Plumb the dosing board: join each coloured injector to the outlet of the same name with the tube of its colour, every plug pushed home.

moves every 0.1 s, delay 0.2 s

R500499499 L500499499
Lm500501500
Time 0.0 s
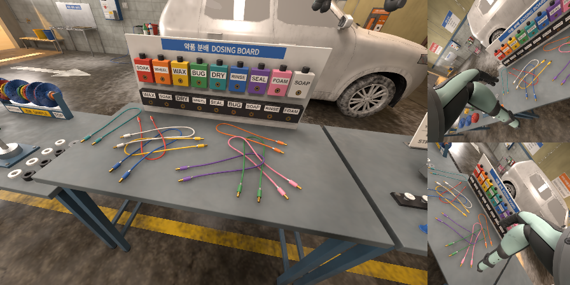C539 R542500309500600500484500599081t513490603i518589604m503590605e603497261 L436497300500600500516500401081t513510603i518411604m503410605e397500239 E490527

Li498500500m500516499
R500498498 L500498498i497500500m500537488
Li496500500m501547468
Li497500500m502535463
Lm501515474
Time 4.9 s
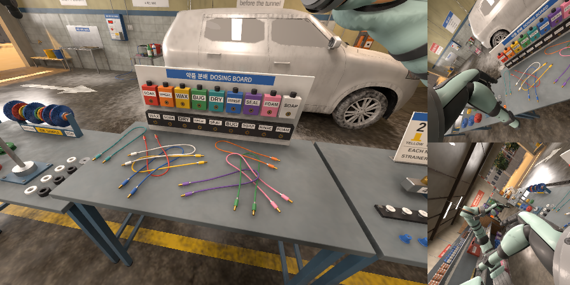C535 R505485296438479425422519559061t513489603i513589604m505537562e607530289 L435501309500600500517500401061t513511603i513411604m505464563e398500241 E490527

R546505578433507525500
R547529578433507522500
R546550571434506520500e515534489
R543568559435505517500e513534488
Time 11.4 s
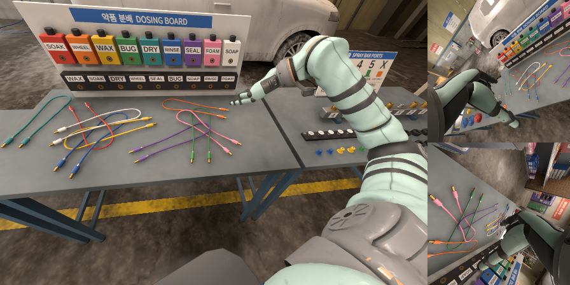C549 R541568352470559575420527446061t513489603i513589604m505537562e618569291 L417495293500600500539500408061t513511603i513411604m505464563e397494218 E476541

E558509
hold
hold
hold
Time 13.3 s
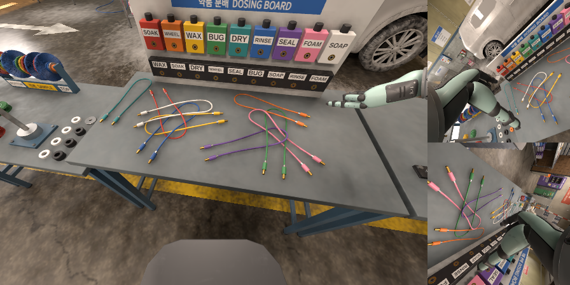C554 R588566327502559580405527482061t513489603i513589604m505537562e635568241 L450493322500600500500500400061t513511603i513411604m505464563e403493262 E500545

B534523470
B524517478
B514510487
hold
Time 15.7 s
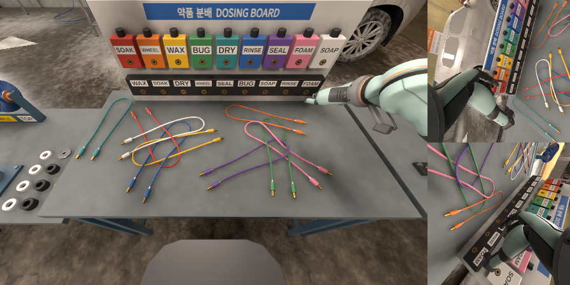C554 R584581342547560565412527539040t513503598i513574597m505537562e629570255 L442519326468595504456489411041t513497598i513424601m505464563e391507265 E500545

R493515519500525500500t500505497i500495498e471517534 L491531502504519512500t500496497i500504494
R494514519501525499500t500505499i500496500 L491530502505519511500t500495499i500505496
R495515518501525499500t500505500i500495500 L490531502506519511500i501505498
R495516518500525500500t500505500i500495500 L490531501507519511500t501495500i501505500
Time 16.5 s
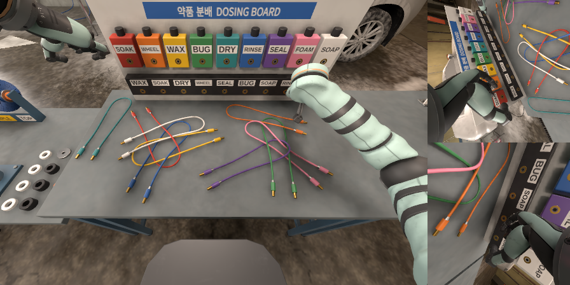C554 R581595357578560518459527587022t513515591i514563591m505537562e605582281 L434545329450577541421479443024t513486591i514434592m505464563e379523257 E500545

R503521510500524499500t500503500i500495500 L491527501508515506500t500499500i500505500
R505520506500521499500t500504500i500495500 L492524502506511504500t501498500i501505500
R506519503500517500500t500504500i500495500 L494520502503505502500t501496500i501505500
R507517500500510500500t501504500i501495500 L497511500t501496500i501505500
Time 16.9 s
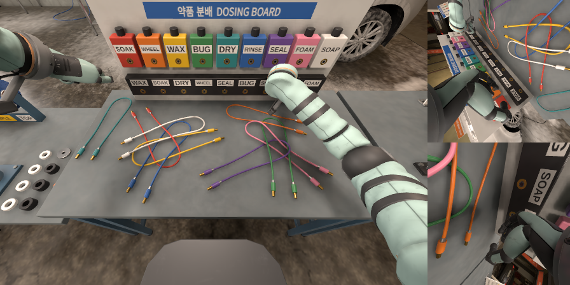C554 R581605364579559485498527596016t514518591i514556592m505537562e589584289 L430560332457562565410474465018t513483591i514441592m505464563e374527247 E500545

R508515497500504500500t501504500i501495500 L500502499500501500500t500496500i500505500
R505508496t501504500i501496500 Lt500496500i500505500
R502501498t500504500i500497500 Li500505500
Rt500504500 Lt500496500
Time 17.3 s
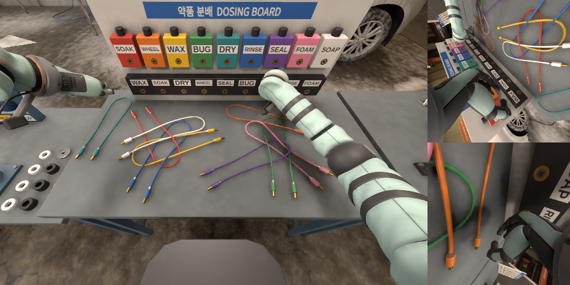C554 R584613364575559471515527595008t514523591i515550592m505537562e584585291 L428566332459559569409473469011t514479591i515447592m505464563e373528244 E500545

Rt500504500 L501499499t500496500
Lt500496500i500501500
Rt500499499 Lt500496500
Rt500504497i501495497m500500499 Lt500496500
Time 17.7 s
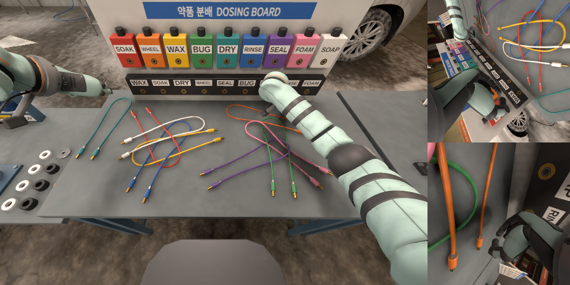C554 R584614364575559471515527595002t515528591i515548592m505537562e584586291 L428566333459560569409473469004t514474591i515452592m505464562e373528245 E500545

R502499498t500502500i500499500m500500501 L501497498t500498498i500503498
Rt500504499i500497499m501500500 L501496498t500500499i500501499
Rt500501501i500502501m500500501 Lt501497498i501503498
R501498499 L501498499t501492496i501507496m500500498
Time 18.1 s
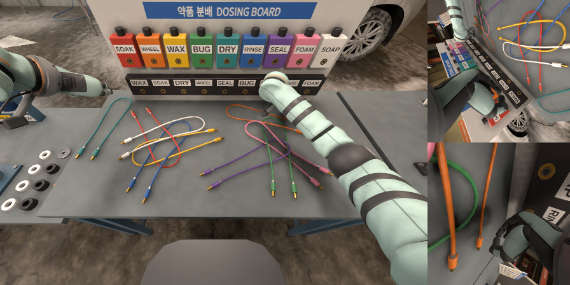C554 R584614364575559471515527595000t515530589i516546591m505537561e584586290 L428566332459560569409473469000t515470591i515452592m505464562e373528245 E500545

Lt501487493i502511493m500500497
Lt499502502i499497502m500500501
Rt499485511m500496504
Rm500500508 Lt500503502
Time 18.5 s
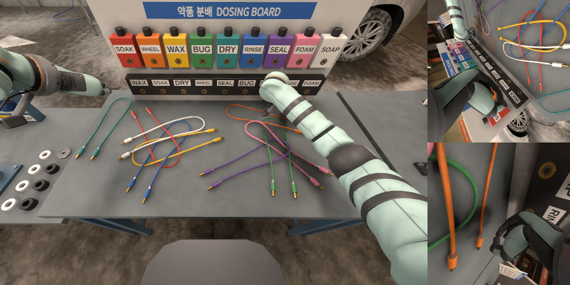C554 R585614364575559471515527595000t515531590i516547592m505537562e584586290 L428565332459560569409473469000t515466588i516457589m505464561e373528245 E500545

Rt499487509m500503511
Rt499492505m499504511
Rt499495503m499502509
Rt499496502m500501508
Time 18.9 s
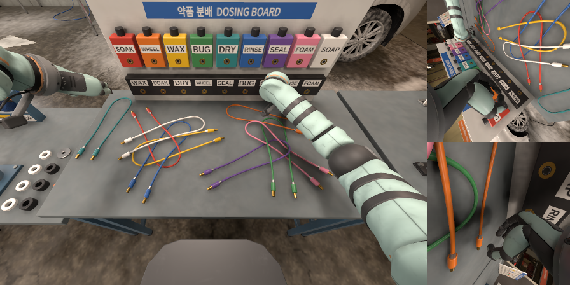C554 R585614364575559471515527595012t514517601i516548592m505536570e584586290 L428565332459560569409473469000t515468590i515453591m505464563e373528245 E500545

Rm500501507
Rm500501507
Rm500501507
Rm500502507
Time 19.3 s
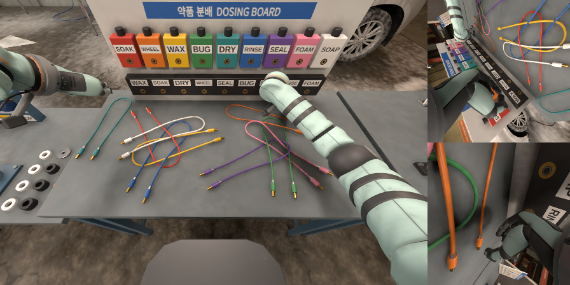C554 R585614364575559471515527595019t513512604i516548592m505538582e584586290 L428565332459560569409473469000t515469590i515453591m505464563e373528245 E500545

Rm500502507
Ri499500500m500503507
Ri499500500m500503506
R501499498m500504506
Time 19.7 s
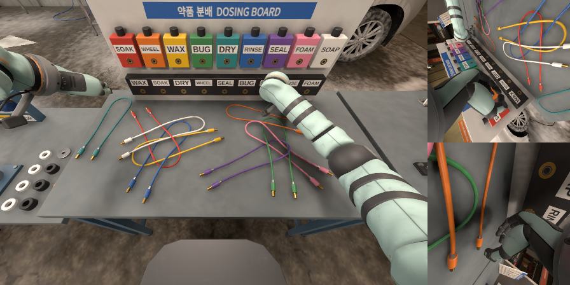C554 R585614364575559471515527595019t513512604i516547592m504539590e584586290 L428565332459560569409473469000t515469590i515453591m505464563e373528245 E500545

R502501497m499504506
R503504497501499500500m499504506
R504507497m500505506
R505508496
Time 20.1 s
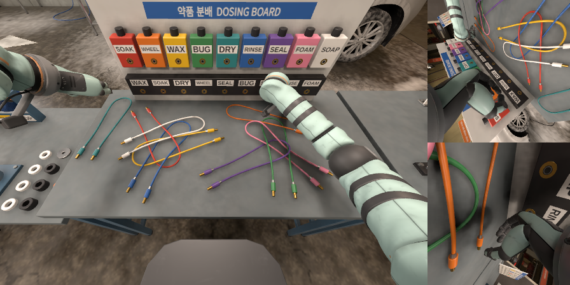C554 R585614364575559471515527595022t513512604i516548592m504544599e584586290 L428565332459560569409473469000t515469590i515453591m505464563e373528245 E500545

R505508496500499501500
R505508496m500501501
R505509496
R504508497
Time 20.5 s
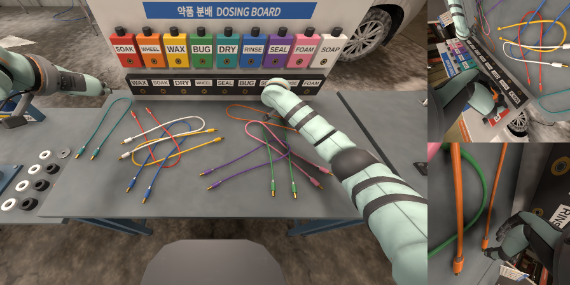C554 R587618363576560473513527595024t513512604i515548592m504548605e587588288 L428565332459560569409473469000t515469590i515453591m505464563e373528245 E500545

R504506498
R504505498
R503503498
R502501498
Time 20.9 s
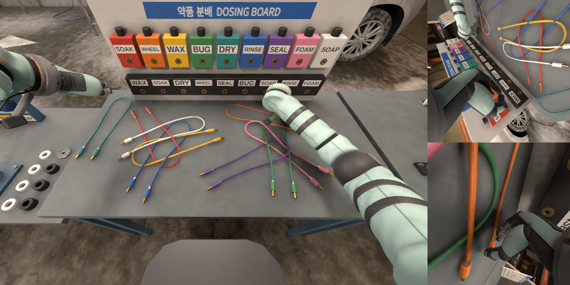C554 R588622362575560473513527595024t513512604i515548592m503549605e588589287 L428565332459560569409473469000t515469590i515453591m505464563e373528245 E500545

hold
hold
Rt500508500
Rt500521500
Rt502529496
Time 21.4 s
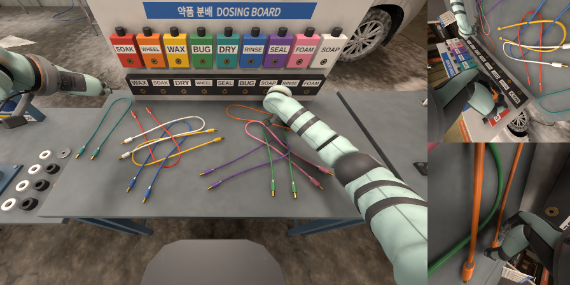C554 R589623362575560473513526596024t513511604i515547592m503549605e588589287 L428565332459560569409473469000t515469590i515453591m505464563e373528245 E500545

Rt503529493
Rt505531487
Rt506534482m500498499
Rm501495498
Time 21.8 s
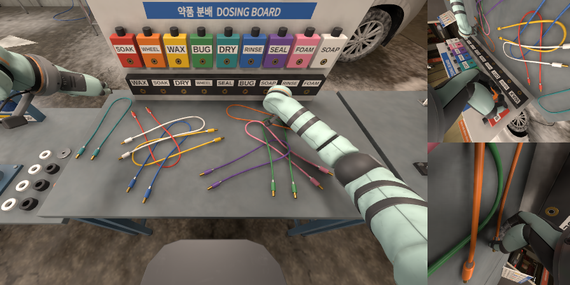C554 R589623362575560473513526596008t513530604i515549592m503550606e588589287 L428565332459560569409473469000t515469590i515453591m505464563e373528245 E500545

Ri501494498m501490496
Rt505529483m501489496
hold
hold
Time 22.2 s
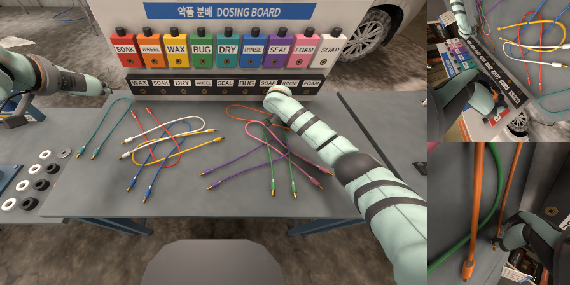C554 R589623362576560473513527596006t513535604i515553593m503554607e588589287 L428565333459560569409473469000t515469590i515453591m505464563e373528245 E500545

R497487499500496500500e505494501
R494471497500491500500
R492457488500484499500
R490450476500478497500
R491451466500476494500
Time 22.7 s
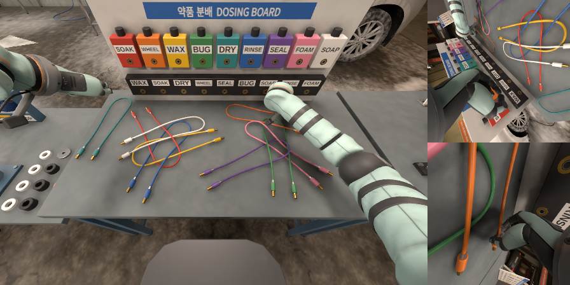C554 R587618361577560478507527596005t517536603i515553593m503553606e591588286 L428566332459560569409473469000t515469590i515453591m505464563e373528245 E500545

R492456460500476492500e530495482
R492459458500477491500e529492481
R491461458501477491500e527490482
R489459464502476492500
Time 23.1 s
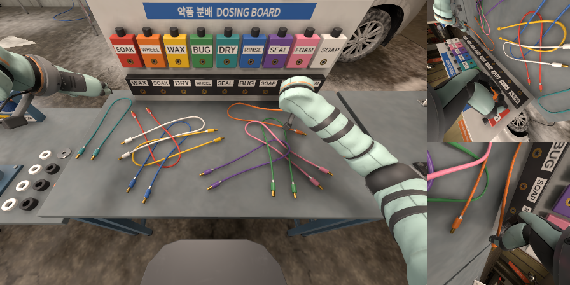C554 R583597350584553508475527593004t518536603i515553593m503552606e605587278 L428565332459560569409473469000t515469590i515453591m505464563e373528245 E500545

R486456474502476493500
R482449490502476494500
R477445502501475496500
R473444502501475498500
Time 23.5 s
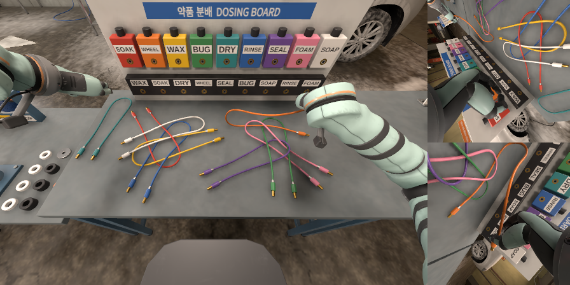C554 R578579336581542540446529579002t520538603i515553592m503551606e615580272 L428565333459560569409473469000t515469590i515453591m505464563e373528245 E500545

R470446497502474499500
R463455491502474499500e489483516
R455467488501474500500e483491520
R450484488498474501500e479500520
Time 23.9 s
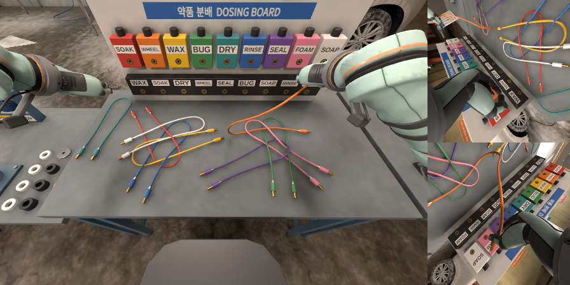C554 R566556337562538569422531554001t521538602i515553592m503551606e616568277 L428565333459560569409473469000t515469590i515453591m505464563e373528245 E500545

R448498490496474502500e475510518
R447506499496475502500e469519518
R447512509496477502500e463524518
R448519515495485502500e459524516
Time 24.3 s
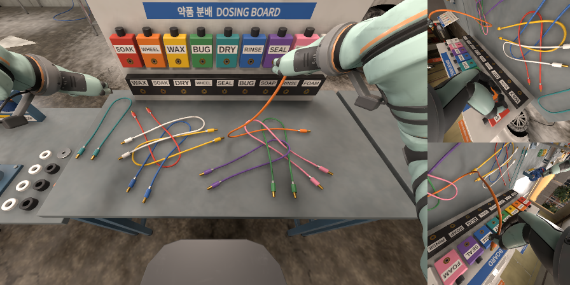C554 R544549333531540586407531519001t521538602i515553592m503551606e607566286 L428565333459559569409473469000t515469590i515453591m505464563e373528245 E500545

R449526518495493502500e457522513
R453533519495498501500e459523508
R459539520495499501500e463525503
R465544521494500501500e469526498
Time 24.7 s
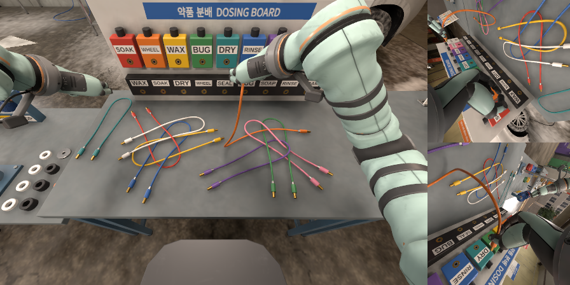C554 R520558339510547588405530495001t521538602i515553592m503551606e590575293 L428565333459560569409473469000t515469590i515453591m505464563e373528245 E500545

R471549522494500501500e474525494
R475550523495500501500e478523493
R478551524495500501500e479520493
R480551526496500501500
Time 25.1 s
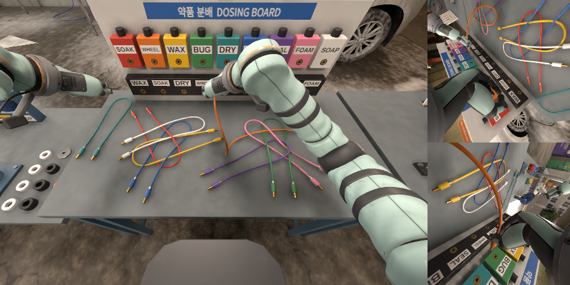C554 R506574348510554584404529493001t521538602i515553592m503551606e576586293 L428566332459560569409473469000t515469590i515453591m505464563e373528245 E500545

R483548529t498515489
R490536531
R498517520500500500500
hold
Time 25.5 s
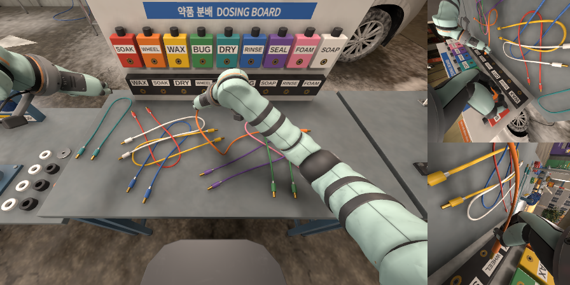C554 R496597359509559580404527491000t522552595i514553593m504545603e568592291 L428565332459560569409473469000t515469590i515453591m505464563e373528245 E500545

hold
hold
R501498499
hold
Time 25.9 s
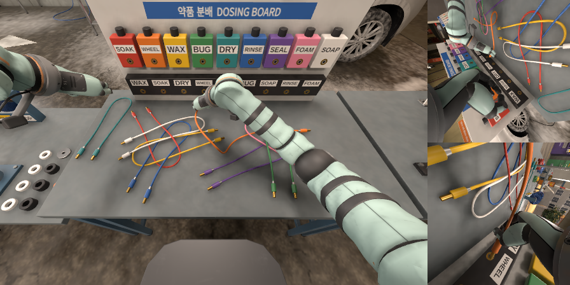C554 R494604366509560580404527490000t522553595i515553593m504544603e566591291 L428565332459560569409473469000t515469590i515453591m505464563e373528245 E500545

R501494495t494478507i501495498m501489477
R501486487t491449504m502492459
R501477479
R501469472t494467497
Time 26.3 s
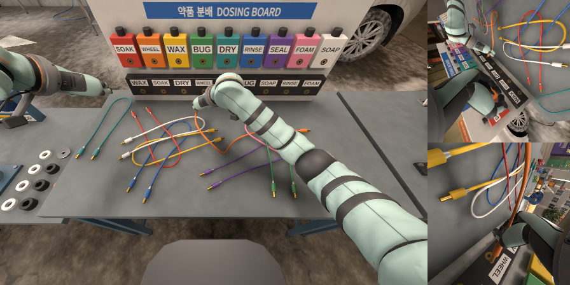C554 R495603365509560580404527490000t522545597i515551593m504536589e566591291 L428565332459560569409473469000t515469590i515453591m505464563e373528245 E500545

R501465468t498490493
R500464467t499501493
R501465469t500504493
R501467471t500504495
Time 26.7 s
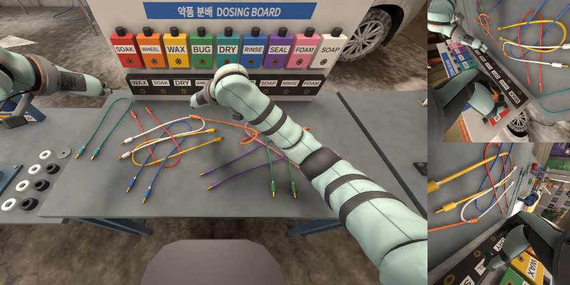C554 R494591354509559580404527491025t513504598i516548591m506536563e568590292 L428565332459560569409473469000t515469590i515453591m505464563e373528245 E500545

R501472475t500504497
R501477480t500505499
R501485487t500505499
R501493494t501505500e497499501
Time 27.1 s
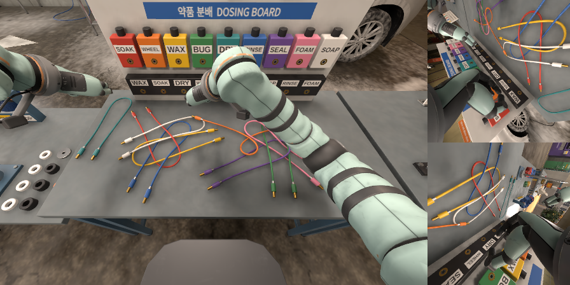C554 R494577341509559580404527491019t513510591i516548591m506536562e569585295 L428565332459560569409473469000t515469590i515453591m505464563e373528245 E500545

Rt501505500
Rt501504500
Rt500505500
Rt500505500
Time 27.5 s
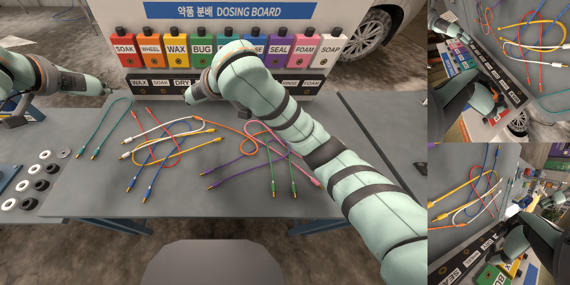C554 R494574339509559580404527491014t514516591i516548591m506536562e568583295 L428565332459560569409473469000t515469590i515453591m505464563e373528245 E500545

Rt501505500
Rt501505500
Rt501505500
Rt500505500
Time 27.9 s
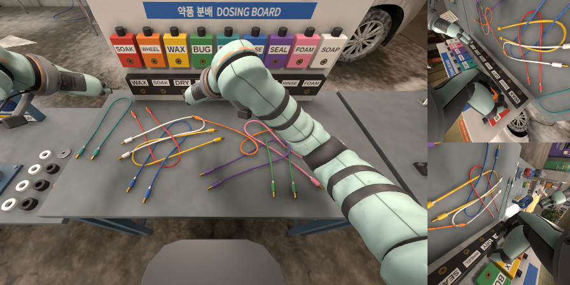C554 R494574339509559580404527491007t514522591i516548591m506536562e568583295 L428565332459560569409473469000t515469590i515453591m505464563e373528245 E500545

Rt500505500
Rt500505500
Rt500502498i500498499
Rt500500499i500500501
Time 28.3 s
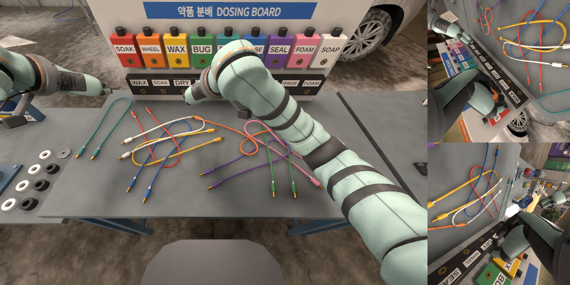C554 R494574339509559580404527491001t515528591i516548591m506536562e568583295 L428565332459560569409473469000t515469590i515453591m505464563e373528245 E500545

Rt500504498i500496499 Le499508504
Rt501512494i502490494m500500498 Le497515505
Rt500500501i500501500m499500500 Le497518506
Rt499498502 Le498519507
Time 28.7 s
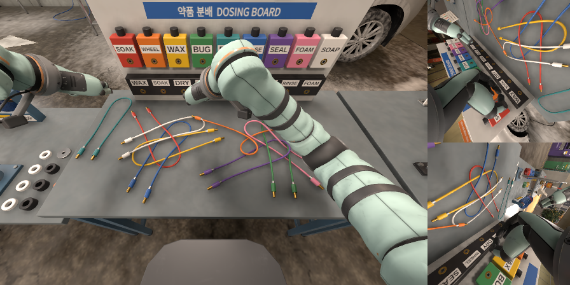C554 R494574339509559580404527491000t515530590i516547591m506536562e568583295 L428565332459560569409473469000t515469590i515453591m505464563e373529245 E500545

Rm500500501 L501498499e497525508
Rt500499501 Le498531511
Le499537512
Le502542515
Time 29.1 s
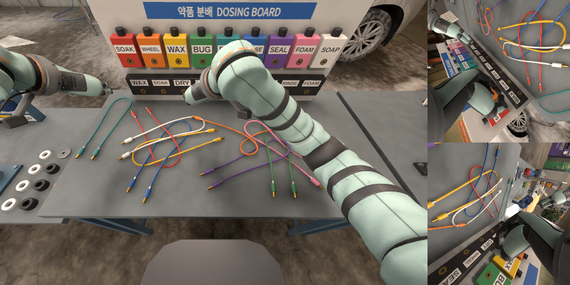C554 R494575339509559580404527491000t514532590i516547591m505536562e568583295 L428565332459560569409473469000t515469590i515453592m505464563e372538248 E500545

Le506547518
Le511551521
Le512540518
R501498499
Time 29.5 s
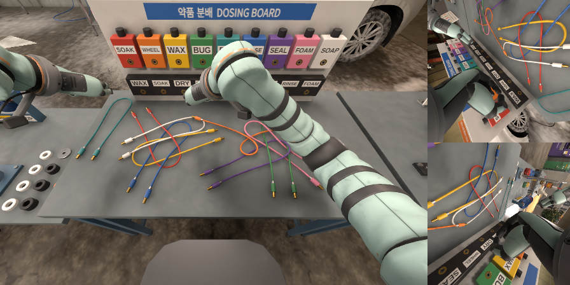C554 R494575339509559580404527491000t515531590i516547591m505536562e568583295 L428566333459560569409473469000t515469590i515453592m505464563e372556253 E500545

hold
hold
hold
Lt500508507m500505503
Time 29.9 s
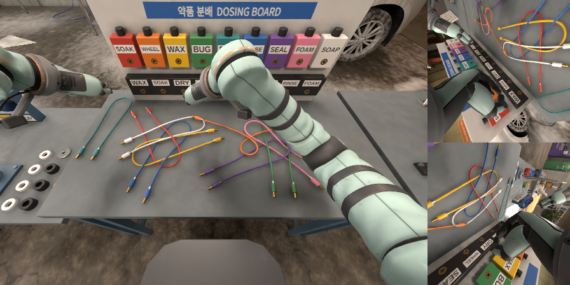C554 R494574339509559580404527491000t515531590i516547591m505536562e568583295 L428565332459560569409473469000t515469590i515453592m505464563e375565257 E500545

Lt499515511m500501507
Lm499496511
Lt499510506m499495512
Lt499506504m499497510
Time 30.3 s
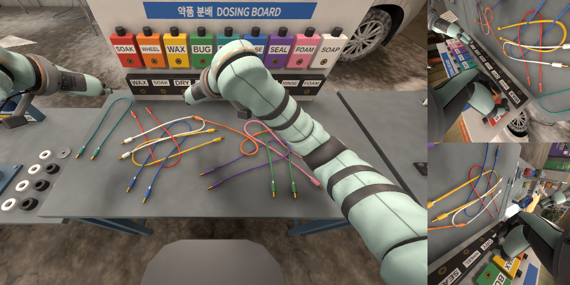C554 R494574339509559580404527491000t515531590i516547591m505536562e568583295 L428565332459560569409473469007t514479599i515453592m505466568e375565257 E500545

Lt499505503m500499508
Lt499504502m500499507
Lm500498507
Lm500498507
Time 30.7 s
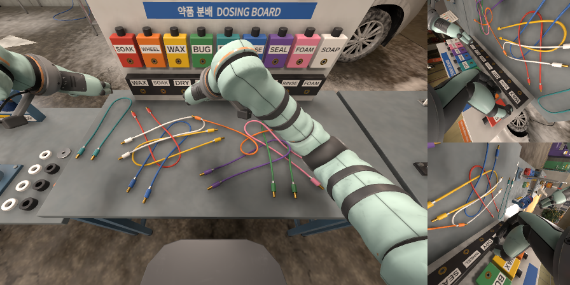C554 R494574339509559580404527491000t515531590i516547591m505536562e568583295 L428565332459559569409473469018t513487604i515452592m504463580e375565257 E500545

Lm500498507
Lm500498507
Lm500498507
R503498498 L503499499m500497506
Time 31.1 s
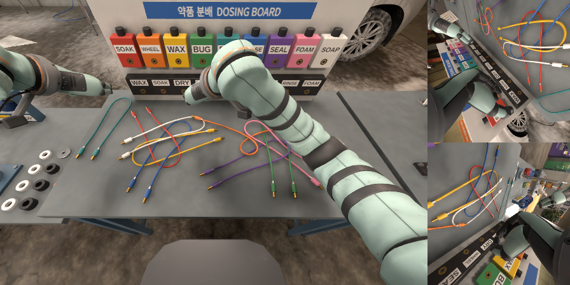C554 R494574339509559580404527491000t515531590i516547591m505536562e568583295 L428565332459560569409473469020t513489605i516453592m504461589e375565257 E500545

R514497497 L512504503500498500500m500496506
R528496496500499500500 L523509508500496500500m500496506
R542495495 L536515512500493501500m499496506e523512536
R552494493500499500500 L546520516500490501500m499495506e534516546
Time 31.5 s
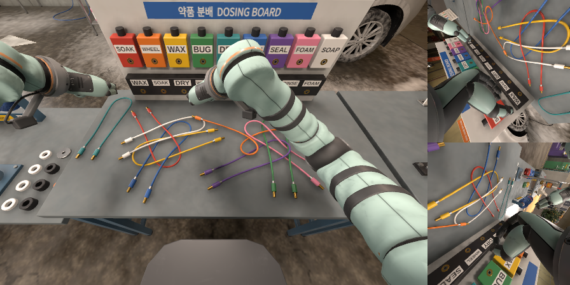C554 R498574338509559580404527490000t515531590i516547591m505536562e571583295 L431567334458560568409473467022t513489605i515452592m504457598e376565259 E500545

R557494492500498500500e544504483 L550521517501489500500m500496504e541516547
R557494492e544504480 L549521517501488500500e546516543
R555493492500499500500e543501477 L548521516501488500500
R555493492500498500500e541501474 L548521516501489500500
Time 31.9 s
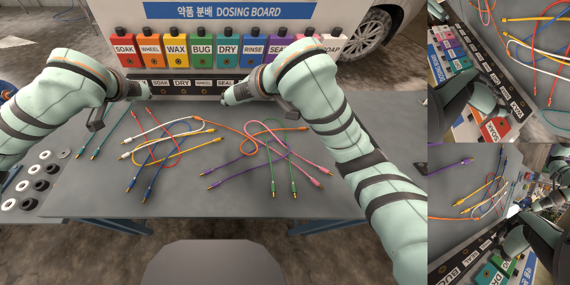C554 R520572335506559580404527488000t515531590i516547591m505536562e588585289 L450576341447559561416473454025t513489605i515452592m503452605e389570277 E500545

R556493492e538501471 L548522516500489500500
R556494493499499500500e535500469 L548522517500488500500
R556494493500499499500e531500468 L548522517501488500500
R556494492500498499500e527500468 L547524517501488500500
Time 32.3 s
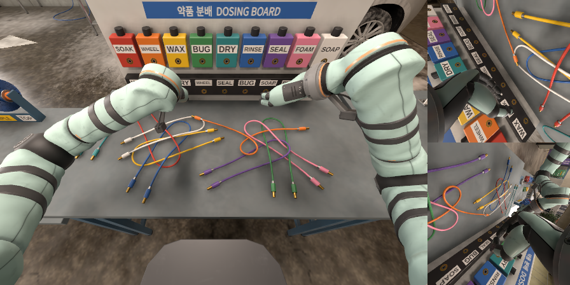C554 R541570332504559580405527486000t515531590i516547591m505536562e606585278 L468585347438559552424472441025t513489605i515452592m503452605e412576292 E500545

R555493492e524500469 L543527517500489500500
R554493493500499500500e520499471 L537530517500489500500
R550494493500499500500e516499475 L522533515500491499500
R545494493e512498479 L508533511500493499500
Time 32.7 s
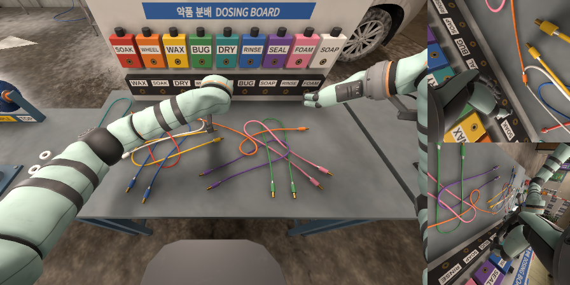C554 R568568329502559580405527483000t515531590i516547591m505536562e618586263 L490598356428557538439472426025t513489605i515452592m503451605e437579298 E500545

R535495495e509497485 L498526507
R526496496500500499500e506497490 L493517503500499499500
R514497497 L494508501
hold
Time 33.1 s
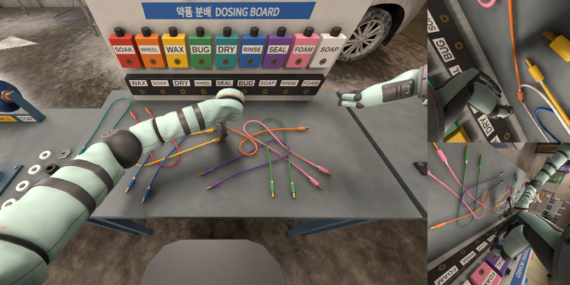C554 R585566327501559581405526482000t515531590i516547591m505536562e624585253 L494610360424557532446472421025t513489605i515452592m503451605e448580297 E500545

hold
L499499498
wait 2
R498498499 L497499499
R497498499
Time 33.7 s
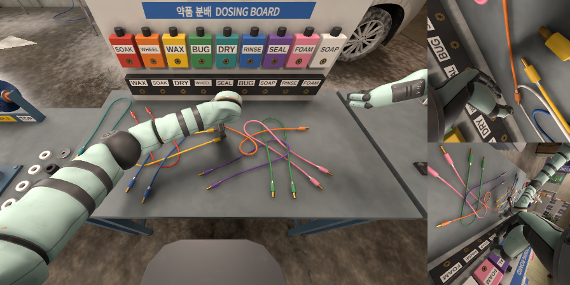C554 R589566326501559580406527481000t515531590i516547591m505536562e625584252 L493612361425558531446472421025t513489605i515452592m503451605e447581297 E500545

hold
L498498498
hold
hold
